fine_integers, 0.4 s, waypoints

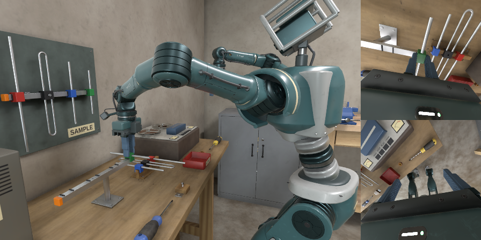R 457 -85 306, 0 0 -100, 0 -100 0, 110. L 411 489 122, 0 0 -100, 44 -90 0, 21. Base. Camera -249 823 366, 74 -65 -18, -67 -75 -2
45687,-8527,30550,-31403,13,-15,11000,41126,48880,12155,-30579,-7073,-73,2067,0,0,0

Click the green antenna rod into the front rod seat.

45749,-8472,30510,-31409,13,-2,11000,41126,48971,10738,-30568,-6961,-193,0,-49,-4,1
